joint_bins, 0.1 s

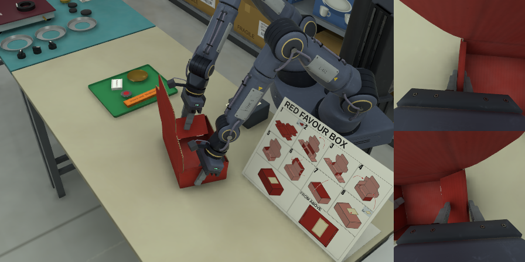R joints -21 52 -6 96 -33 24 46, 542 -46 76, 28 10 -95, -1 -99 -11, 44. L joints -18 56 -25 100 -11 3 13, 563 184 23, 41 0 -91, 0 -100 0, 9. Torso joints 588. Base. Camera 833 1059 1052, -22 -71 -67, -96 28 1

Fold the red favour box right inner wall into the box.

120 134 117 129 125 117 136 102 128 128 128 128 128 128 128 18 128 128 128 128
